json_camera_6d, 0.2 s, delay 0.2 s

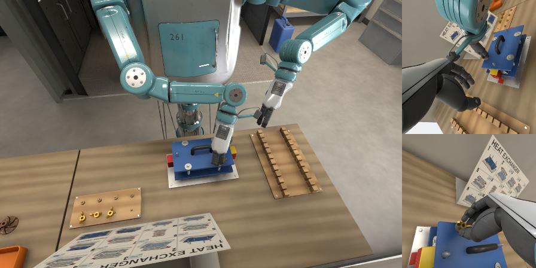R 66 81 702, -2 62 79, -41 71 -57, 15, tips 14 31 125, 25 60 125, 7 61 126. L 217 -55 707, -2 62 78, 43 -70 57, 32, tips 15 -23 124, 24 -70 125, 7 -70 125. Base. Camera 733, 2 -62 -79
{"right": {"position": [0.066, 0.081, 0.702], "rotation": [0.914, 0.331, -0.236, -0.406, 0.714, -0.570], "gripper": 0.015, "thumb": [0.014, 0.031, 0.125], "index": [0.025, 0.060, 0.125], "middle": [0.007, 0.061, 0.126]}, "left": {"position": [0.217, -0.055, 0.707], "rotation": [-0.904, -0.344, 0.252, 0.426, -0.702, 0.570], "gripper": 0.032, "thumb": [0.015, -0.023, 0.124], "index": [0.024, -0.070, 0.125], "middle": [0.007, -0.070, 0.125]}, "base": [0.000, 0.000, 0.000]}

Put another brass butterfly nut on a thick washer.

{"right": {"position": [0.036, 0.064, 0.660], "rotation": [0.944, 0.269, -0.189, -0.328, 0.738, -0.589], "gripper": 0.033, "thumb": [0.015, 0.022, 0.125], "index": [0.024, 0.071, 0.125], "middle": [0.007, 0.071, 0.126]}, "left": {"position": [0.216, -0.055, 0.708], "rotation": [-0.904, -0.345, 0.252, 0.426, -0.702, 0.570], "gripper": 0.032, "thumb": [0.015, -0.023, 0.124], "index": [0.024, -0.070, 0.125], "middle": [0.007, -0.070, 0.125]}, "base": [0.000, 0.000, 0.000]}
